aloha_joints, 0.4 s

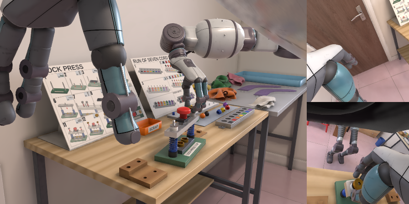R joints 139 48 -100 85 133 -101 -106, 714 -267 142, 1 0 -100, -83 56 -1, 31, tips 21 32 153, 34 83 154, 9 84 154. L joints 132 85 -62 123 86 -88 37, 598 428 306, 0 0 -100, -100 0 0, 119, tips 22 14 152, 30 -130 154, 6 -130 154. Torso joints 267. Base. Camera 396 625 387, 45 -86 -24, -88 -47 2
[2.300, 1.484, -1.083, 2.138, 1.494, -1.540, 0.644, 1.00, 0.022, 0.014, 0.152, 0.030, -0.130, 0.154, 0.006, -0.130, 0.154, 2.428, 0.841, -1.748, 1.479, 2.324, -1.768, -1.858, 0.26, 0.021, 0.032, 0.153, 0.034, 0.083, 0.154, 0.009, 0.084, 0.154, 0.267, 0.000, 0.000, 0.000]

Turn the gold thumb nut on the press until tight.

[2.299, 1.484, -1.083, 2.139, 1.494, -1.538, 0.645, 1.00, 0.022, 0.014, 0.152, 0.030, -0.130, 0.154, 0.006, -0.130, 0.154, 2.565, 0.671, -1.964, 1.512, 2.132, -2.016, -2.659, 0.18, 0.021, 0.038, 0.153, 0.034, 0.078, 0.154, 0.009, 0.077, 0.154, 0.268, 0.000, 0.000, 0.000]
